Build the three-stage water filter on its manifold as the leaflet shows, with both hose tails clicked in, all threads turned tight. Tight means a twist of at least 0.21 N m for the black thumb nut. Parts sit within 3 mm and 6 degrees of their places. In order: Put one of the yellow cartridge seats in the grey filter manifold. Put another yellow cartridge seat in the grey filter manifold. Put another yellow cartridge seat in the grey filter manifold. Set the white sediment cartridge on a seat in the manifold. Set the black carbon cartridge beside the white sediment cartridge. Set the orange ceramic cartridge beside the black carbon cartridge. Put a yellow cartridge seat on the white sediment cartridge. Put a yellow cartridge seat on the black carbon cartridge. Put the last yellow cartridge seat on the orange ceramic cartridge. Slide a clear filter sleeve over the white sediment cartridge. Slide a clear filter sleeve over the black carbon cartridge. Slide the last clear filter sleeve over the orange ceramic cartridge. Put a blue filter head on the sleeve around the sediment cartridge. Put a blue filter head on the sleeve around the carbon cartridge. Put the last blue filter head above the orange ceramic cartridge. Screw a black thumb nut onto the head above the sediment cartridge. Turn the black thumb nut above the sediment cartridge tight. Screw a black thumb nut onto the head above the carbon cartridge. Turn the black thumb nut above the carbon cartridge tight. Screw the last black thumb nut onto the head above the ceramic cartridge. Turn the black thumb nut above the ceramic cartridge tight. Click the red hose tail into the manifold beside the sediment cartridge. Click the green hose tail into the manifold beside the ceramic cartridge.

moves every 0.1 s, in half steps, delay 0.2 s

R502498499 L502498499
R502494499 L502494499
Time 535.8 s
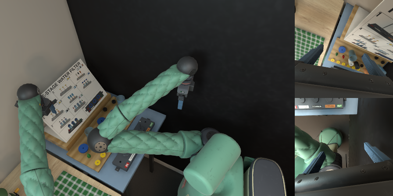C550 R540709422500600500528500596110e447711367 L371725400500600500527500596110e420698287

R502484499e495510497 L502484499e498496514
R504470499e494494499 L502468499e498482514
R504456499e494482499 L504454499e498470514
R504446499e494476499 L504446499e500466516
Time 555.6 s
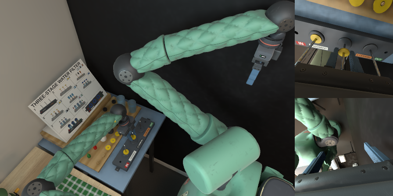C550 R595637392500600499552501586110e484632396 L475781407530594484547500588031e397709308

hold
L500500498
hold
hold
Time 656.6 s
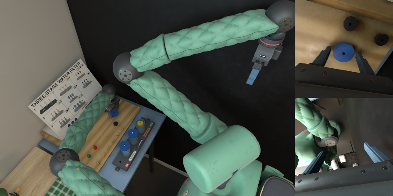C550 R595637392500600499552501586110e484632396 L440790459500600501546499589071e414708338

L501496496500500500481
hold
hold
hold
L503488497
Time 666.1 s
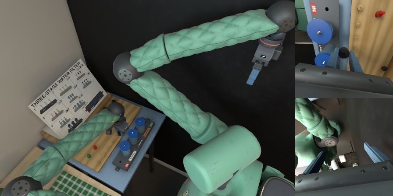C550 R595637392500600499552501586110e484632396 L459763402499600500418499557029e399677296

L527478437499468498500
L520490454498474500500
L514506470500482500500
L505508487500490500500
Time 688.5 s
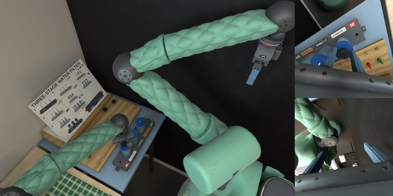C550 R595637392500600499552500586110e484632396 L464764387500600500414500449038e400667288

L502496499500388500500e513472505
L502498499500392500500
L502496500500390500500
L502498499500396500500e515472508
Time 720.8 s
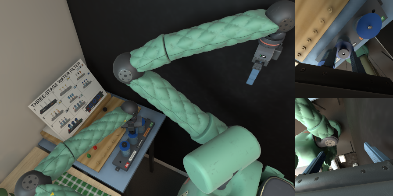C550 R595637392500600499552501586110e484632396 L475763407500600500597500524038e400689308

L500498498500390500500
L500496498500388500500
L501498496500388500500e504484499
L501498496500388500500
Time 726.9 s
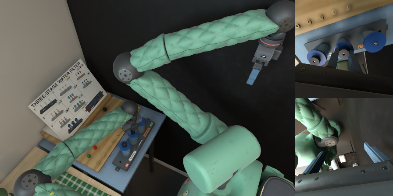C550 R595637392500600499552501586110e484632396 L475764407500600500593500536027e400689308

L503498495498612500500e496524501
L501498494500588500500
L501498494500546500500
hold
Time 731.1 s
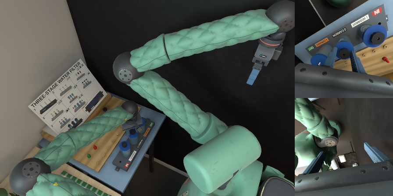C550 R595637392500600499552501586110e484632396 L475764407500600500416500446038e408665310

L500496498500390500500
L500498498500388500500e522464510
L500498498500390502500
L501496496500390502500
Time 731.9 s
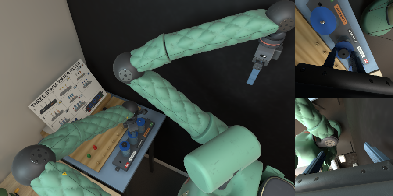C550 R595637392500600499552501586110e483632396 L475764407500600500535500406038e417650312

L501498496500502500485
hold
hold
hold
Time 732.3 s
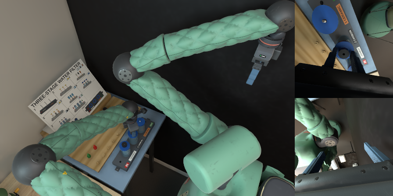C550 R595637392500600499552501586110e483632396 L475764407500600500535500406027e417650312

hold
L503496497502528500495
L503496497502570499500
L503496497500600498500
L503496497500610498500
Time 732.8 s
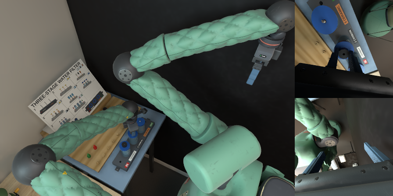C550 R595637392500600499552501586110e484632396 L475764407499600500522500403027e415653311

L503496497500612498500e470554494
L503496497500614500500
L503496497500612500500
L503496497500612498500
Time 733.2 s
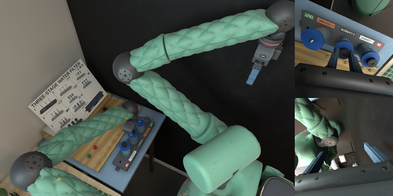C550 R595637392500600499552501586110e484632396 L475764407500600500449500414027e410661310

L503496497500612498500e480548497
L503496497500614498500
L503496497500612500500
L503496497500614500500
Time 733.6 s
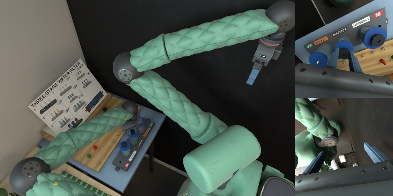C550 R595637392500600499552501586110e484632396 L475764407500600500403500475027e406669309

L503496497500612500500e486540498
L503496497500612500500
L503496497500610500500
L503496497500610500500e490536499
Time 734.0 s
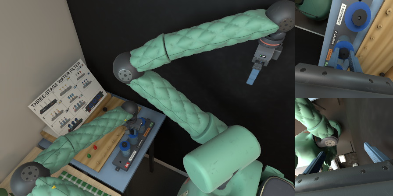C550 R595637392500600499552501586110e484632396 L475764407500600500415500553027e404676309

L503496497500614500500
L503496497500612500500
L503496497498612500500e492530500
L503496497498612500500
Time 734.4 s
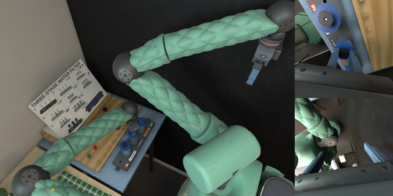C550 R595637392500600499552501586110e484632396 L475764407500600500477500597027e402682308

L503496497500614500500
L503496497500612500500e492532498
L503496497500614500500
L503496497500612500500
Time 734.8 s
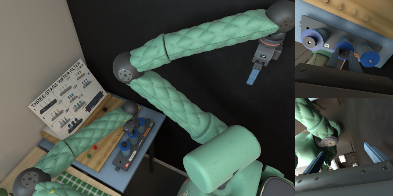C550 R595637392500600499552501586110e484632396 L475764407500600500552500585027e401687308

L503496497498612500500e492528498
L503498497498612500500
L503498497500612500500e496522499
L503496497500614500500
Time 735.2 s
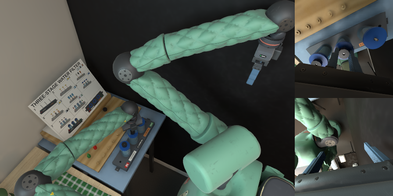C550 R595637392500600499552501586110e484632396 L475764407500600500597500523027e400691308

L503496497500586500500
L503496497500542500500
L503496497500512500500
hold
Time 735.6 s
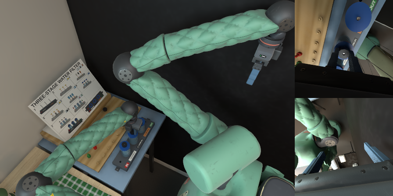C550 R595637392500600499552501586110e484632396 L475764407500600500591500458027e399694308

hold
L503496497500500500511
hold
hold
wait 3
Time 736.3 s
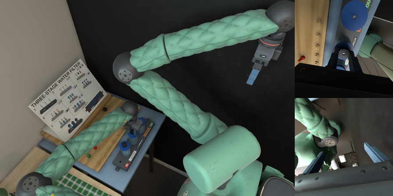C550 R595637392500600499552501586110e484632396 L475764407500600500590500456027e399694308

L500498498500498500500
L500498498500472500500
L500498498500430500500e500496500
L501498496500400500500
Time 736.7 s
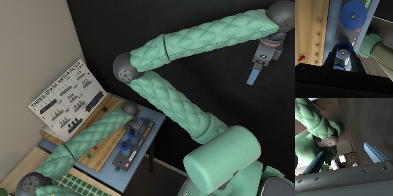C550 R595637392500600499552501586110e484632396 L475764407500600500591500458038e399694308

L501498496500390500500e502484499
L500498498500390500500
L500496498500388500500
L500496498500388500500
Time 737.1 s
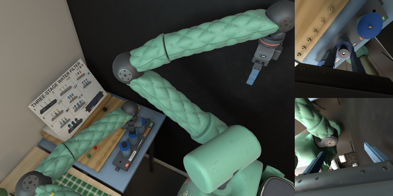C550 R595637392500600499552501586110e484632396 L475764406500600500597500524038e400690308

L501498496500388500500e502484499
L502496499500390500500
L502496499502390500500
L500498498500390500500e502486499
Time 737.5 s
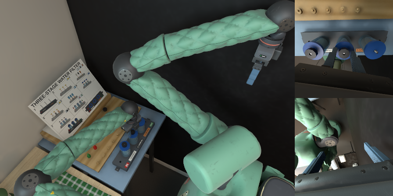C550 R595637392500600499552501586110e484632396 L475764406500600499550501586038e401685309

L501498496500388500500
L500496498500390500500
L500496498500392500500e504482499
L500496498500390500500
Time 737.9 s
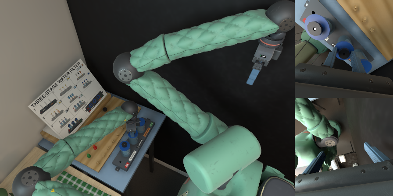C550 R595637392500600499552501586110e484632396 L475764407500600499475501597038e402681309

L502496499502386500500
L503498497500388500500
L501498496500390500500e510474502
L500496498500388500500
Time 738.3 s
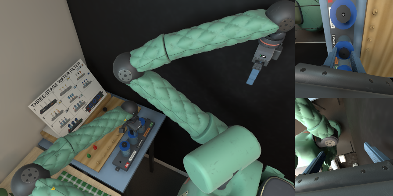C550 R595637392500600499552501586110e484632396 L475764407500600500414500551038e404676309

L500496498500388502500
L503498497500388500500
L500496498500388500500e514472503
L500498498500388500500
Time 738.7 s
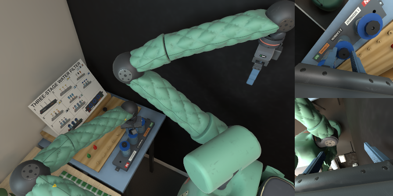C550 R595637392500600499552501586110e484632396 L475764407500600500403500476038e406669309

L500496498500388500500
L501496496500388500500
L500496498500390500500e519464507
L501498496500390502500
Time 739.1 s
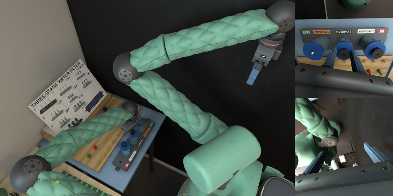C550 R595637392500600499552501586110e484632396 L475764407501600500449500414038e410661310

L502496499500388502500
L503498497500416500500
L500496498500460500500
hold
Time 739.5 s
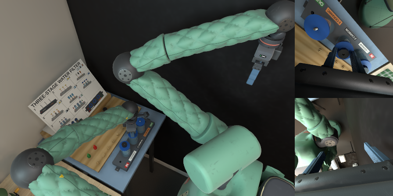C550 R595637392500600499552501586110e483632396 L475764407500600500524500403038e415652312

hold
L501498496500500500485
hold
hold
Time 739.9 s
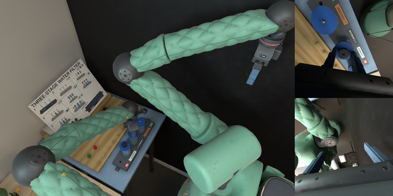C550 R595637392500600499552501586110e483632396 L475764407500600500533500406038e416651312

hold
hold
L503498497502528500495
L503498497502570500500
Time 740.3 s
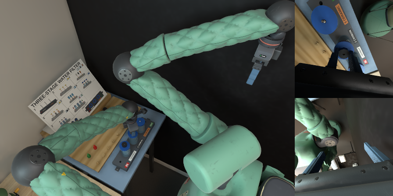C550 R595637392500600499552501586110e484632396 L475764407500600500533500406027e416651312

L503498497500602498500
L503498497500612498500
L503498497500610498500e472552495
L503498497500614500500
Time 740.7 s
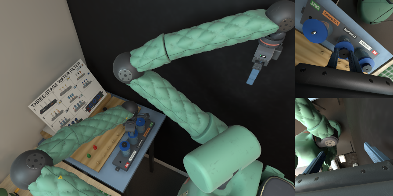C550 R595637392500600499552501586110e484632396 L475764407500600500474500403027e411659310

L503498497500612500500
L503498497500612498500
L503498497500612498500e479550495
L503498497500614500500
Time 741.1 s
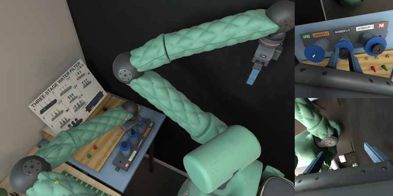C550 R595637392500600499552501586110e484632396 L475764407500600500414500449027e407667310

L503498497500612500500
L503498497500612500500e484542498
L503498497500610500500
L503498497498614500500
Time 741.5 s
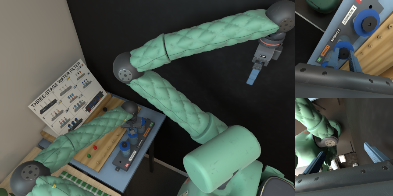C550 R595637392500600499552501586110e484632396 L475764407500600500403500526027e404674309

L503498497498614500500e486538497
L503498497500612500500
L503498497500612498500
L503498497500612498500e490534498
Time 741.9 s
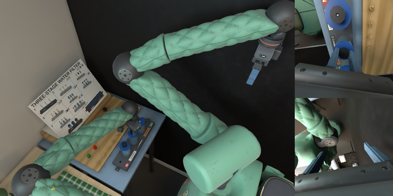C550 R595637392500600499552501586110e484632396 L475764407500600500450500587027e402680309

L503498497500612500500
L503498497500612500500
L503498497498610500500
L503498497498610500500e492530498
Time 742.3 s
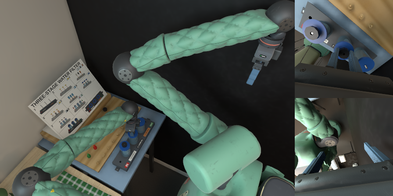C550 R595637392500600499552501586110e484632396 L475764407499600500527500596027e401685309

L503498497498614500500
L503498497500612500500
L503498497500612500500e494526499
L503498497498612500500
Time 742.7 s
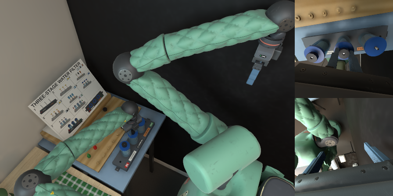C550 R595637392500600499552501586110e484632396 L475764407499600500587500550027e400690308

L503498497498592500500
L503498497500566500500
L503498497500544500500
L503498497500540500500
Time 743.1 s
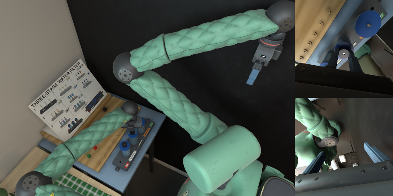C550 R595637392500600499552501586110e484632396 L475764407500600500599500488027e399693308

L500498498500494500500
hold
hold
hold
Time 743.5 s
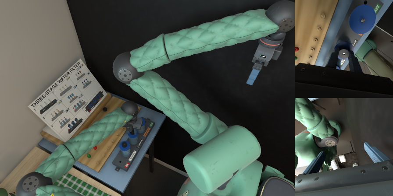C550 R595637392500600499552501586110e484632396 L475764407500600500599500483027e399694308

hold
L501496496500514500490
L503496497500528500500
L503496497500524500500
hold
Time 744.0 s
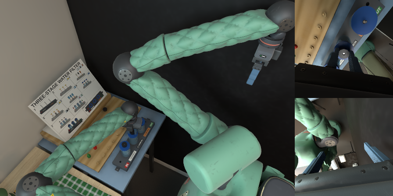C550 R595637392500600499552501586110e484632396 L475764407500600500598500478027e399694308

hold
hold
hold
hold
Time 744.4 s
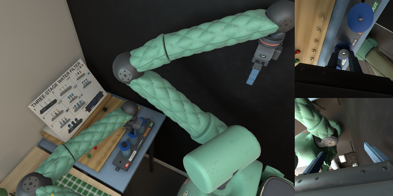C550 R595637392500600499552501586110e484632396 L475764407500600500596500471027e399694308

L503496497500502500511
hold
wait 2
L500498498500478500500
L500498498500436500500e500492498
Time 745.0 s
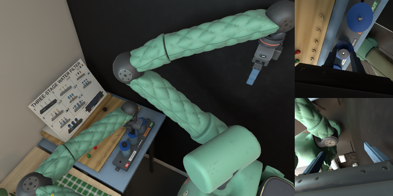C550 R595637392500600499552501586110e484632396 L475764407500600500596500470038e399694308

L500498498500402500500
L500496498500388500500
L500496498502390500500e500490498
L500496498502390500500
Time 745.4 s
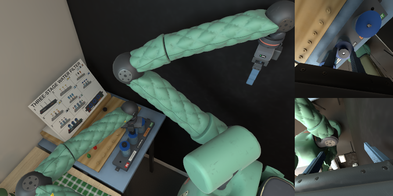C550 R595637392500600499552501586110e484632396 L475764407500600500598500519038e400692308

L500498498500390500500e502488500
L501500496500390500500
L500498498500412500500
L502496499500452500500
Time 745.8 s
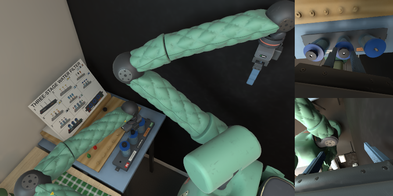C550 R595637392500600499552501586110e483632396 L475764407500600500557500582038e400688309

hold
hold
hold
L501496496502500500462
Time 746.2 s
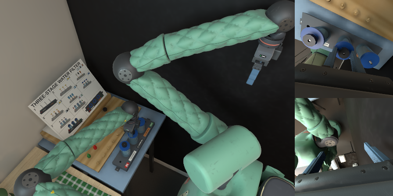C550 R595637392500600499552501586110e483632396 L475764407499600499530501595038e401687309

hold
hold
hold
L501498496500506500500
